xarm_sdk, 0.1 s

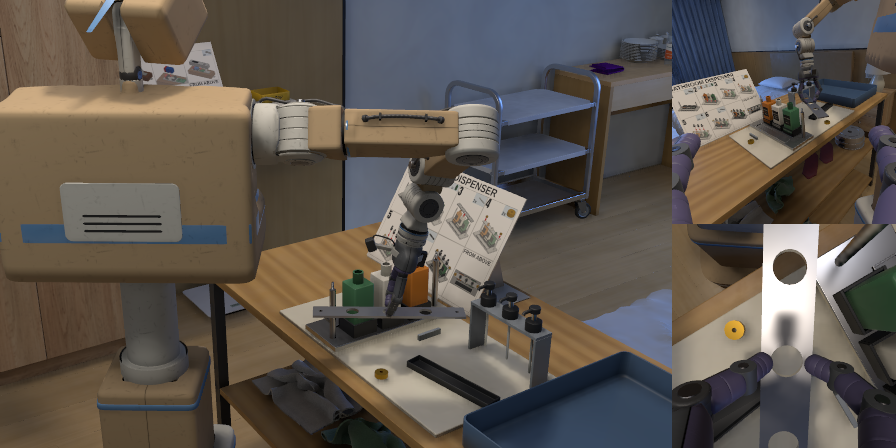R 174 -450 958, 0 25 -97, 100 2 0, 24, tips 0 -17 146, 0 24 147. L 364 151 1161, -13 -99 -7, -99 14 -7, 126, tips 0 75 146, 0 -74 147. Base. Camera -1429 -368 1784, 93 2 -37, 2 -100 0
right.set_servo_cartesian([174.5, -449.8, 957.7, 179.9, -14.5, 91.0])
right.set_gripper_position(162)
right.move_thumb(0.0, -16.8, 145.7)
right.move_index(0.0, 23.8, 146.8)
left.set_servo_cartesian([363.9, 151.4, 1161.2, -137.0, -84.5, -140.8])
left.set_gripper_position(850)
left.move_thumb(0.0, 74.6, 146.0)
left.move_index(0.0, -74.1, 146.5)
base.move(0.0, 0.0, 0.0)

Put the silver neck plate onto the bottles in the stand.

right.set_servo_cartesian([203.1, -423.7, 996.1, 179.9, -14.3, 97.4])
right.set_gripper_position(62)
right.move_thumb(0.0, 14.1, 127.8)
right.move_index(0.0, -22.3, 118.8)
left.set_servo_cartesian([364.0, 151.6, 1161.2, -136.0, -84.6, -141.9])
base.move(0.1, 0.1, 0.0)
